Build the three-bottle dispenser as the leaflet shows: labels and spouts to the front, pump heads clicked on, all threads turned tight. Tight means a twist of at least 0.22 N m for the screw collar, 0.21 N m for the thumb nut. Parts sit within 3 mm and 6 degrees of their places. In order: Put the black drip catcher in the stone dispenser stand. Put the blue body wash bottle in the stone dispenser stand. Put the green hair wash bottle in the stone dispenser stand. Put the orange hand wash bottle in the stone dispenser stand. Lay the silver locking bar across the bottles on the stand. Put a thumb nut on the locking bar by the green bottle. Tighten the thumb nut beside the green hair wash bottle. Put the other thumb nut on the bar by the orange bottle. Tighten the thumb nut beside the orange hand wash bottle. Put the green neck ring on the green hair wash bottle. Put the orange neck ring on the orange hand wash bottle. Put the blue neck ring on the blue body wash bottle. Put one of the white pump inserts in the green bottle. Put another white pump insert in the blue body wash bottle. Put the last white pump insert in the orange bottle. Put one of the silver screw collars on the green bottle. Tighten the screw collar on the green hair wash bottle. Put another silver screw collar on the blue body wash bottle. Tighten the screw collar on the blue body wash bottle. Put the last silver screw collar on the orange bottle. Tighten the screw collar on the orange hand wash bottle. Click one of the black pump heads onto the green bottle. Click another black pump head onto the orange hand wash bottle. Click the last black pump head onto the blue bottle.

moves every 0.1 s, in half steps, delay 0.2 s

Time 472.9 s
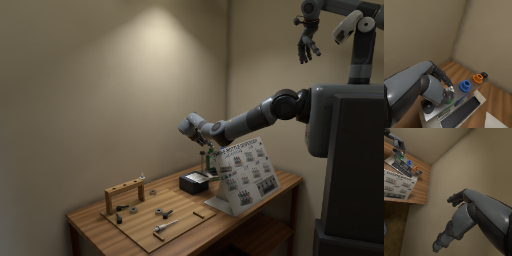C513 R640488563535592482490522597096t517487622i529606623m506607625r482607621e701466508 L532613631573568499509488401000t517465623i524443625m506455563r486457557e538569529

hold
hold
L500500500t501493498i499506498
Lt501496499i499504499m500500501r500500501
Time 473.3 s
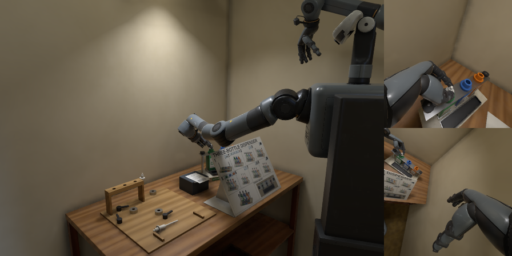C513 R641488563535592482490522597096t517487622i529606623m506607625r482607621e701466508 L532614631573568499509488401000t517465623i524443625m506455563r486457557e538569529

Lt501497499i500503499
Lt501499500i500502500
Lt500501500i500500499m500500499r500500499
Lt500501500i500499500m500500499r500500499
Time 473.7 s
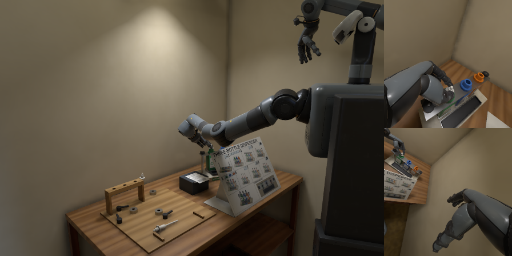C513 R640488563535592482490522597096t517487622i529606623m506607625r482607621e701466508 L532614631573568499510488401001t517466623i524442625m506455564r486457558e538569529

Lt500502500
Lt500502500i500498500
Lt500506500i501494500m500500502r500501502
Lm500501506r500501505
Lt500503500m500502507r500501505
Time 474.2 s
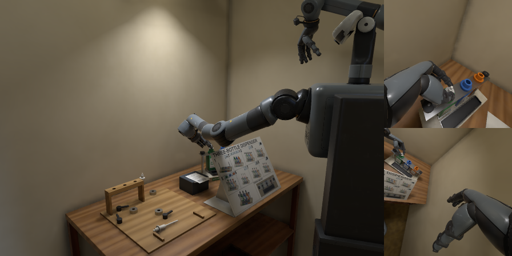C513 R640488563535592482490522597096t517487622i529606623m506607625r482607621e701466508 L532614631573568499510488401004t517468624i525440625m506455563r486457557e538569529

Lm500501507r500501506
L500498500m500500505r500501505
L493490500m500499504
L486480500
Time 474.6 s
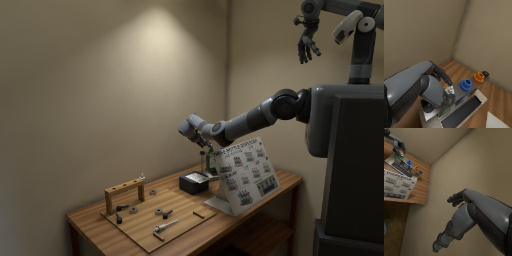C513 R640488563535592482490522597096t517487622i529606623m506607625r482607621e701466508 L532614631573568499510488401010t517473624i525435625m506457571r487459563e538569529

L481472500r500500501
L478466500
L481470500
L486478500
